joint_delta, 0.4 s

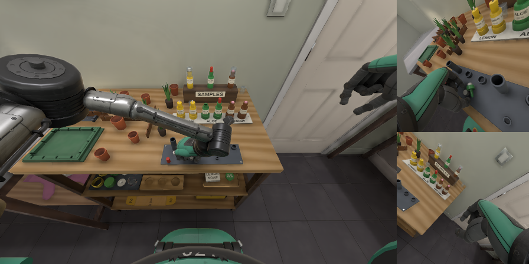R joints 146 102 -109 126 -90 84 -164, 391 -370 272, 0 0 -100, 98 18 0, 10, tips 15 29 125, 15 65 125, 6 43 74, -10 40 66, -21 39 59. L joints 100 12 -112 109 70 -102 155, 395 27 23, 0 0 -100, -55 -83 0, 15, tips 15 -26 125, 15 -67 125, 6 -44 74, -10 -40 66, -22 -40 59. Torso joints 254. Base. Head 0 42. Camera 132 0 464, 66 0 -75, 0 -100 0

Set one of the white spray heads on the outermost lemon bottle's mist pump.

R500500500500500500500499t500500500i500499500m500500500r499500500l500500500 L500500500500500500500488t500491500i501508500m500500500r500500500l500500500 B500500500
